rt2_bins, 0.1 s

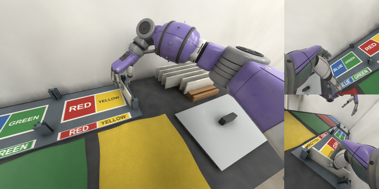R 585 -82 58, -2 9 -100, -14 99 9, 1, tips 15 38 125, 19 54 126, 3 54 125, -12 54 121. L 470 360 228, 0 0 -100, -100 0 0, 96, tips 15 12 123, 21 -106 124, 4 -106 125, -12 -107 122. Base. Head -20 41. Camera 212 -29 335, 71 -26 -66, -34 -94 0

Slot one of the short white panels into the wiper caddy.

0 128 128 130 128 128 128 255 128 128 128 128 128 128 128 128 128 128 128 128 128 128 128 128 128 128 0 128 128 128 128 128 128 128 128 128 128 128 128 128 128 128 128 128
